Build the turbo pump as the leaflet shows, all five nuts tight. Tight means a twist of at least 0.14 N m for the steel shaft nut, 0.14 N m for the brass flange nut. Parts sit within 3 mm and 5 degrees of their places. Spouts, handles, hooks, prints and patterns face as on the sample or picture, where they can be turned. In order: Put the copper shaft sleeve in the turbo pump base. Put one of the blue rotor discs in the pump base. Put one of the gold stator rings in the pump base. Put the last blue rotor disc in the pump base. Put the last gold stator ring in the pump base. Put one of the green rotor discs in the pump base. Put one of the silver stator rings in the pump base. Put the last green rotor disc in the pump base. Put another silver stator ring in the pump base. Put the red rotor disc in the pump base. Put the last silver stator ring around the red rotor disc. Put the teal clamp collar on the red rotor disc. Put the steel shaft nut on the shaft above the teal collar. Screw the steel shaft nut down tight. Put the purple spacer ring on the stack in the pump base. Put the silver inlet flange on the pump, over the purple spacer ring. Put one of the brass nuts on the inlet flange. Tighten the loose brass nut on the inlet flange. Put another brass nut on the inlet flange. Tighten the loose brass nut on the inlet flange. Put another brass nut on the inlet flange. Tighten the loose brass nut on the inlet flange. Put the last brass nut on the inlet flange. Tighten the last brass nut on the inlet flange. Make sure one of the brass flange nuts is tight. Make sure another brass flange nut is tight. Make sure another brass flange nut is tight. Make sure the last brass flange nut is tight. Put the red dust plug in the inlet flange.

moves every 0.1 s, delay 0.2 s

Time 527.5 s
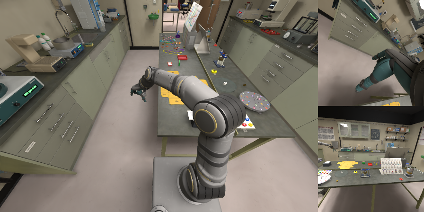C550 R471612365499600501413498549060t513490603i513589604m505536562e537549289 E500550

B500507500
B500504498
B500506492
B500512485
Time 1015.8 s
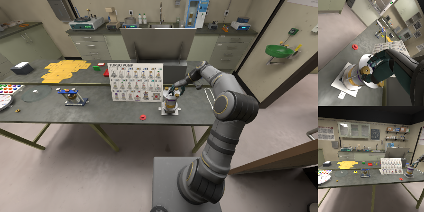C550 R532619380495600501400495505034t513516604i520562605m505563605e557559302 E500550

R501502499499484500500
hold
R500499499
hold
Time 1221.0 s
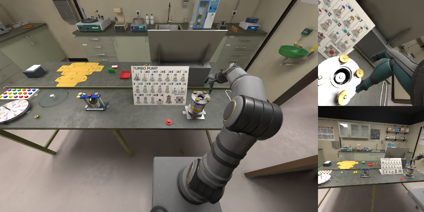C550 R581610388499600505497495600081t513490603i518588605m503589605e555550288 E500550

R454481493500487500500t500512500i500492499m500488500
R444493489500483500500t500512500i500492499m500488500
R442513483499481500500t500506500i500489500m500488500
R447531477499480500500t500506500i500493500m500495500
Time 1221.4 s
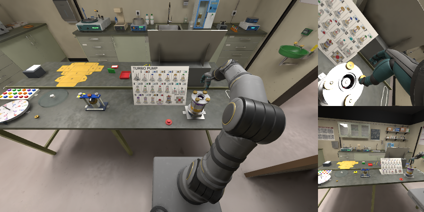C550 R571605386499600506488494599055t513507605i518575605m503574605e553549286 E500550

R451541472499480500500i500495500m500496500
R453544470500480500500
R453545469500481500500t501512498i500492499m500495499
R453545469500481501500t500503500i500497500m500498500
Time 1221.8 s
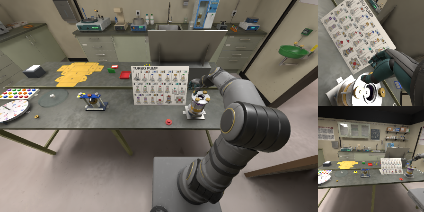C550 R553614378498600505465495594039t513514605i518566605m503566605e549547280 E500550

R454545470500481500500t500498500i500500501m500499500
R454545470500481500500i500503500m500501500
R454545470499480500500
R457544471499481500500
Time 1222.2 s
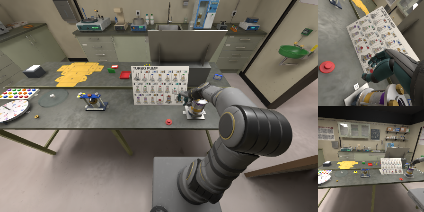C550 R538629368497600505446495584033t513517604i518563606m503563605e547546278 E500550

R462542474499484500500
R471539480500488500500
R482535488500492500500
R492527494
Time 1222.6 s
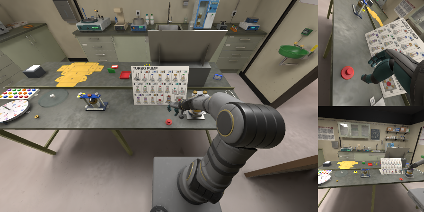C550 R524644359497600503430495571037t513515604i518564605m503564605e547546281 E500550

R498516498
hold
hold
hold
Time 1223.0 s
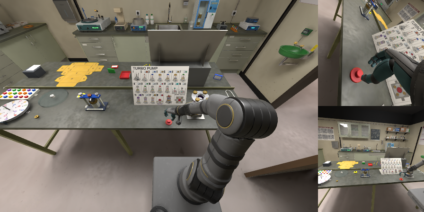C550 R520652356497600503426495568037t513515604i518564605m503564605e550549287 E500550

R501500501
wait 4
R500509501
R501518502500500501500
R501525502
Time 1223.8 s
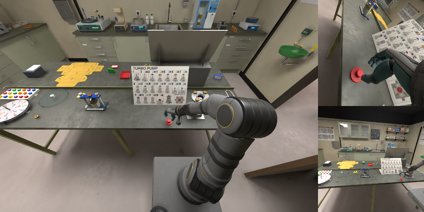C550 R520652356497600503427495568037t513515604i518564605m503564605e550549287 E500550

R501526502
R500522501
R500518500
hold
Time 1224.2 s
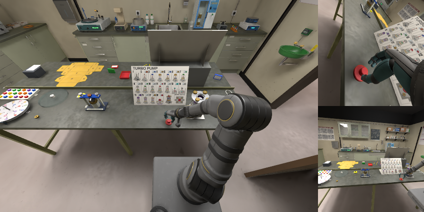C550 R520660357496600503427495568037t513515604i518564605m503564605e554552293 E500550

R501505500
hold
hold
hold
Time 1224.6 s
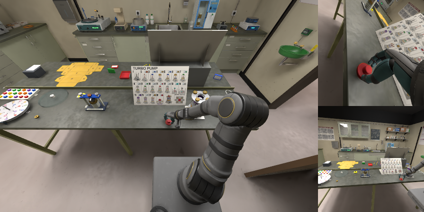C550 R520664357496600503427495568037t513515604i518564605m503564605e557555296 E500550

hold
Rt500503500i500498500m500498500
Rt500509500i500493500m500492500
Rt500512500i500489500m500488500
Rt500505500i500494500m500495500
Rt500505499
Rt501512496i500494498m500498498
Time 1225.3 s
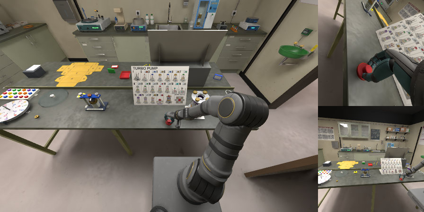C550 R520664357496600503427495568023t513522604i518558605m503557605e557555297 E500550

Rt502519493i500488496m500495497
Rt501511497i500492498m500497499
Rt501510497i499491497m500497499
hold
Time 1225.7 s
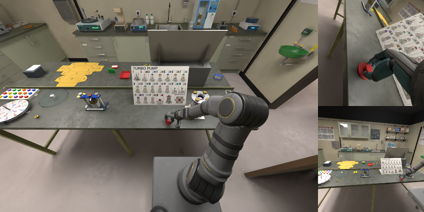C550 R520664357496600503427495568017t513526603i518556605m503555604e557555297 E500550

Rt501511497m500496499
Rt501512497
hold
hold
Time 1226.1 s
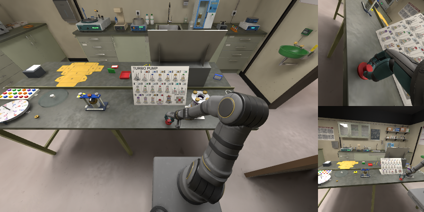C550 R520664357496600503427495568017t513526604i518556605m503554604e557555297 E500550

hold
R501486501t501514496i500490498
R503471503500502500500t501515495m501496499
R510454511500507500500i499489497
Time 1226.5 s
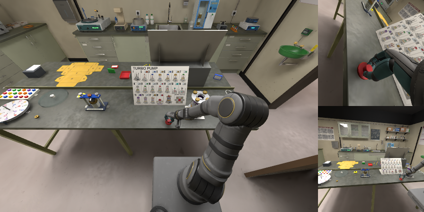C550 R520664357496600503427495568017t513525604i518556605m503554604e557555297 E500550

R518445520500512500500
R526441528500516500500t501515495i499488496m500495498
R530441532500519500500
R531442534500521500500t502516494
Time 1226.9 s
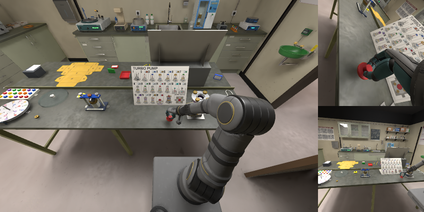C550 R523652360496600504431495572017t513526604i518556605m504554605e551549288 E500550

R532442534500521500500
R532442534500521500500t502517494i499488496
R533443534500521500500i499487496
R538449530500522500500t502518494m500495498
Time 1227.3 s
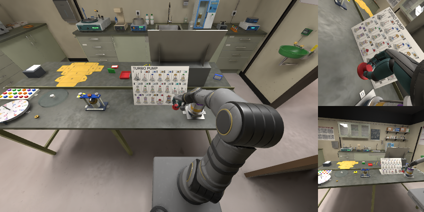C550 R533633371497600505448495585016t513526604i518556605m503554604e546546281 E500550

R544456525500522500500
R554466513501522500500
R562474502501521500500
R566480493500520500500
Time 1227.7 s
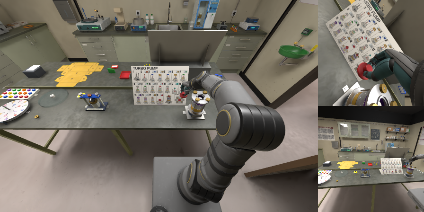C550 R545615381498600505470495595016t513526604i517556605m503554604e546546280 E500550

R563485490500518500500
R547498492500514500500
R529511495500509500500
R513515498
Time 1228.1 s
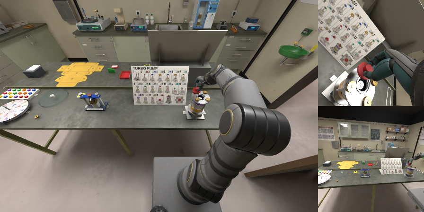C550 R565607380499600506492494600016t513526604i517556605m503554604e547546279 E500550

hold
hold
hold
hold
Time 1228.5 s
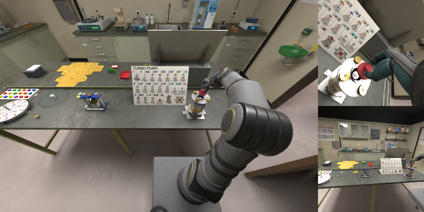C550 R572610379500600506500494600016t513526604i517556605m503554604e548546279 E500550

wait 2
R501503501498500500500
R501506502495500500500
R501509502493500500500
R500510503492500500500
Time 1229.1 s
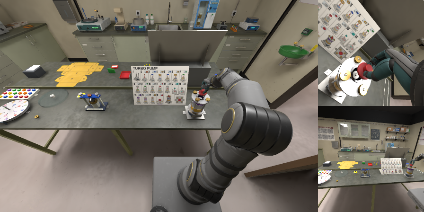C550 R572611379500600505500495600016t513526604i517556605m503554604e548546279 E500550

R500510502492500500500
R500510502492500500500
R500508501
R501507501
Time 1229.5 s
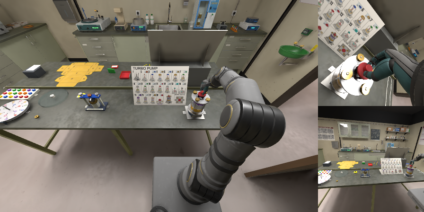C550 R572614379500600496500504600016t513526604i517556605m503554604e550547283 E500550

R500506501499500500500
R500505501
R500504502
R500502503
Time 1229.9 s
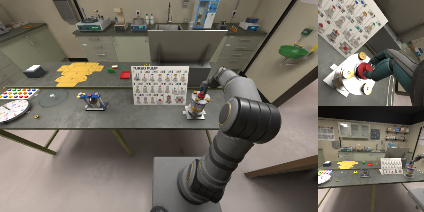C550 R572617380500600492500508600016t513526604i517556605m503554604e550548286 E500550

R500501503
R500501504t501517494m501495499
R501501503503500500500
R501501501505500500500
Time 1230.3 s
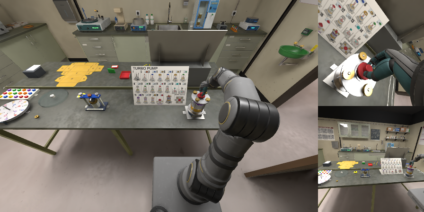C550 R572618380500600492500508600016t513526604i517555605m503554604e551549287 E500550

R500501500508500500500
R500501499508500500500
R500501499509500500500
R501502499508500500500
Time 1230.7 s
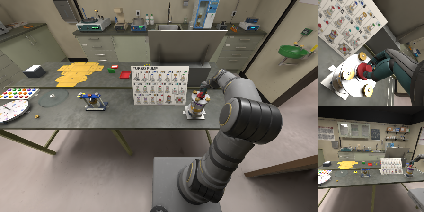C550 R572618380500600497500503600016t513525604i517554605m503553605e550548285 E500550

R501504499506500500500
R501506500
R501508500
R500509500
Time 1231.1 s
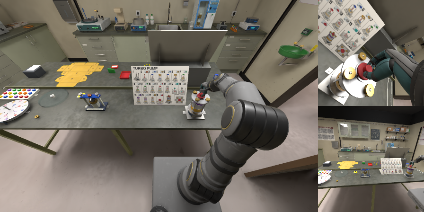C550 R572618380500600505500495600016t513525604i517554605m503553605e550547282 E500550

hold
R500506500
hold
hold
R500503500
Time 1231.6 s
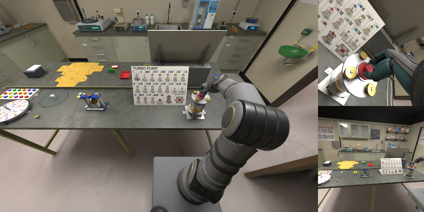C550 R572619380500600506500494600016t512525604i517555605m503553605e550547282 E500550

R500501500
R501499501
R501498501
hold
R500498500
hold
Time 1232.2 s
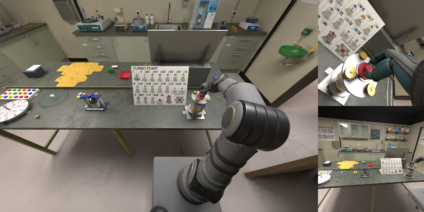C550 R572619379500600506500494600016t512525604i517555605m503553605e550547282 E500550

hold
hold
R500502500
R500506500
R500509500
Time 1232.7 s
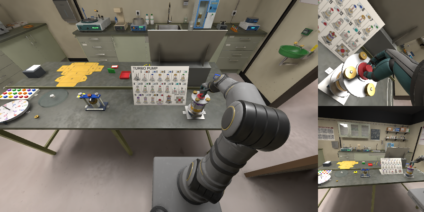C550 R572619379500600506500494600016t512525604i517555605m503554605e550547281 E500550

R501511501
hold
R501510501
Rt502519493i500488496m500495498
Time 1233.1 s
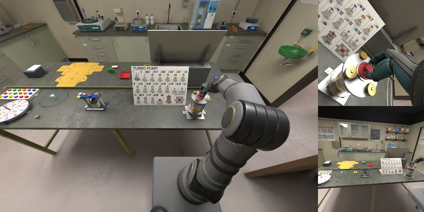C550 R572620380500600507500493600016t512525604i517555605m503553605e550547282 E500550

R500509501
R500504501
R500499501
R500498501
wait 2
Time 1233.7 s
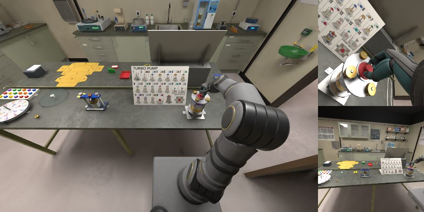C550 R572619380500600506500494600016t512526604i518555605m503553604e550547282 E500550

hold
Rt501510497i500494498m500497499
Rt500501500i500499500m500499500
Rt500499500i500501500m500501500
Rt500499500i500502500m500502500
Rt500499500i500502500m500503500
Rt500498500i500503500m500503500
Rt500490500i500508500m500509500
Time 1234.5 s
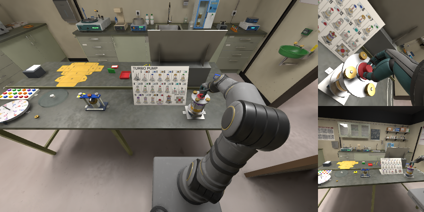C550 R572619379500600506500494600020t512523604i518557605m503555605e550547282 E500550

Rt500485500i500514500m500514500
Rt500483500i500516500m501517500
Ri500511500
hold
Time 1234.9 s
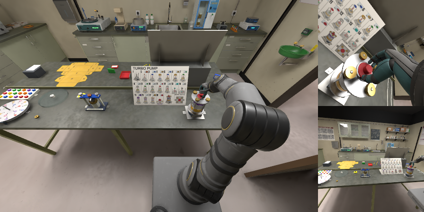C550 R572619379500600506500494600042t512512604i518568605m503566605e550547282 E500550

Rt501497500
hold
hold
hold
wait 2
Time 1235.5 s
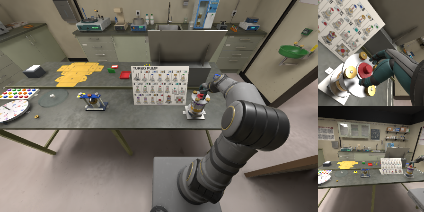C550 R572619379500600506500494600060t513503604i518576605m504575605e550547282 E500550

hold
R501492500
R500479500
R499462496
R498447491
R497444485
R496450484499500500500
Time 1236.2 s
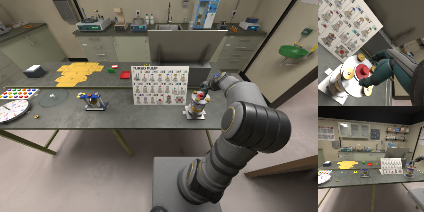C550 R572614379500600506500494600060t513503604i518576605m504575605e549546280 E500550

R496465486
R498481492
hold
hold
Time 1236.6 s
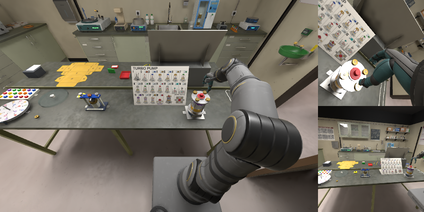C550 R571597374500600505500495600060t513503604i518576605m504576605e546545273 E500550

hold
hold
hold
hold
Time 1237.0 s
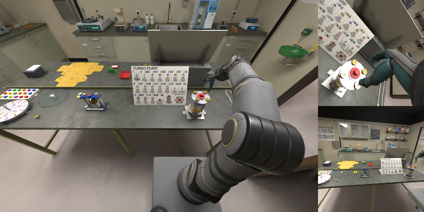C550 R571595373500600505500495600060t513503604i518576605m504576605e545545272 E500550

R501500501
hold
hold
hold
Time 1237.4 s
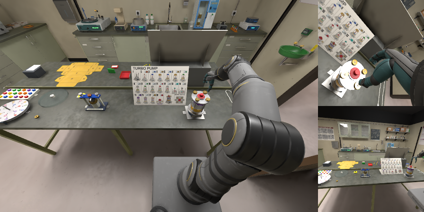C550 R571595373500600505500495600060t513503604i518576605m504576605e545545272 E500550

hold
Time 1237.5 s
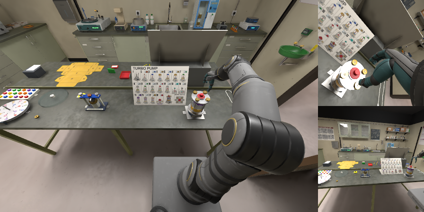C550 R571595373500600505500495600060t513503604i518576605m504576605e545545272 E500550

hold
hold
hold
R500500501
done
